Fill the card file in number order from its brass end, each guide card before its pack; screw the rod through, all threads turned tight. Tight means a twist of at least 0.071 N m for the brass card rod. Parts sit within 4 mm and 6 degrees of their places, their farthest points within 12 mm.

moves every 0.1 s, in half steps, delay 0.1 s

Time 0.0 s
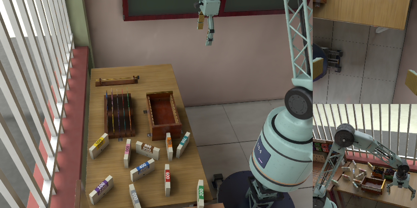C543 R574707620500600500486500599176e621550540

hold
B500495500
B500483500
B500469500
B500457500
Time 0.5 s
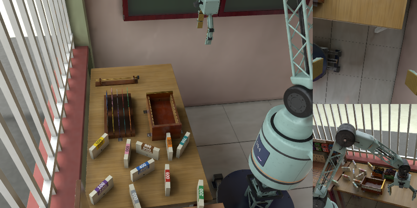C543 R573707624500600501486499599176e621550542

B500451500
B500453500
B500462500
B500475500
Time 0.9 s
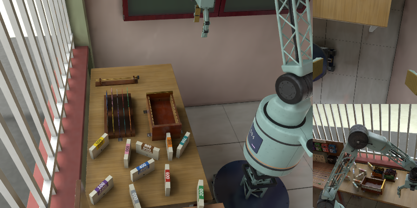C543 R570707645500600500486500599176e618550562

hold
hold
hold
hold
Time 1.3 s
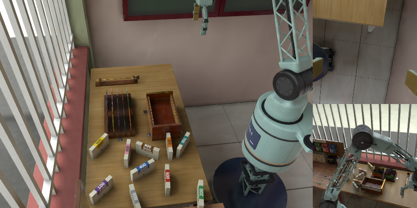C543 R570707649500600500486500599176e617550568

hold
hold
R500502500
R500512500e500512500
R500528500e500528500
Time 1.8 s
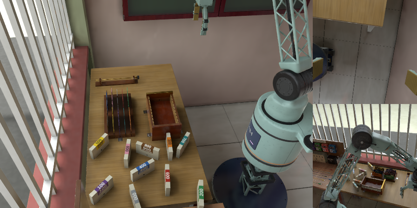C543 R570707649500600500486500599176e617550568

R500542500e499540501
R500548500e497544503
R500550500e497544503
R500542500e500542500
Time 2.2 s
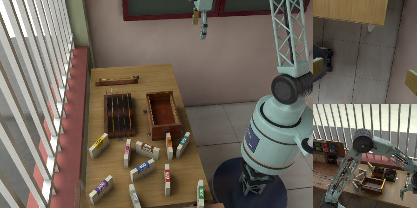C543 R570716649500600500486500599176e617558569

R500528500e504536493
Re504520493
hold
hold
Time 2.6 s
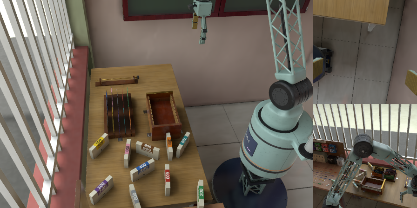C543 R570722649500600500486500599176e617565568

hold
hold
R485502487500500500460
R467504471500502500460
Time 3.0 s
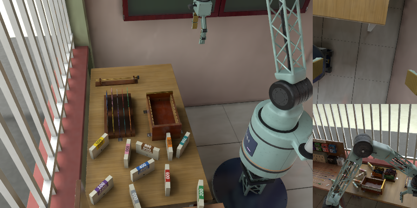C543 R569722648500600500486500599176e616565568

R447506452500508500460
R432506438500516500460
R420506428500524500460
R414508422499530501460
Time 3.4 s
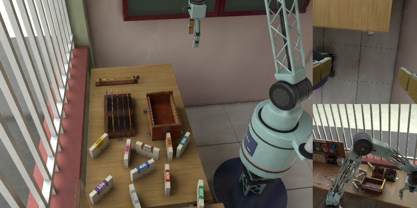C543 R559723639500600500493500600142e612564564

R414508422499534501460
R414508422499536501460
R415508421497536503460
R417508422497536503460
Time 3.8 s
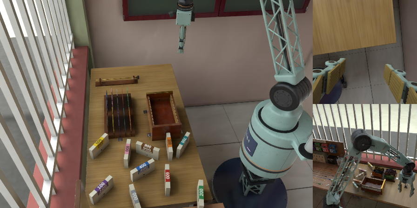C543 R540725622501600501518498598084e602565556

R414508422497536503460
R411508422497534503460
R414508422496534504473
R417508422496536504500
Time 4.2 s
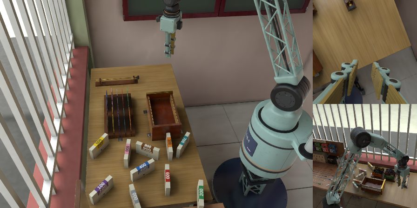C543 R521726605502600501544498590026e592566549

R415508424497536503500
R413508424497534503500
R414508422499534504500
R414506422499536504500
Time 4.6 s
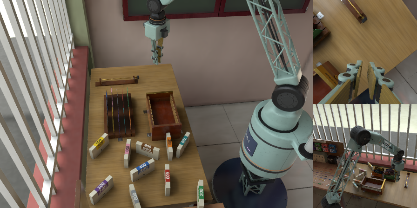C543 R503728588502600501567498575014e581569542

R414508422497536503500
R413508424496536504500
R414508422497536506500
R414508422497534503500
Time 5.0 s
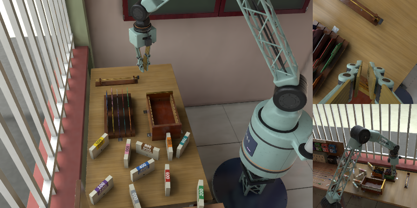C543 R482730569501600501586498550014e567575532

R414510422497534503500
R416512426499534504500
R421514429499530504500
R426522436497526503500
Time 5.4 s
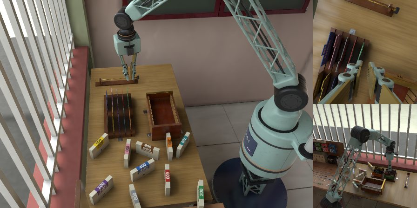C543 R466732554502600501596498529014e558581526

R436534445497518503500
R448542456499510504500
R469542475499506504500
R488538492
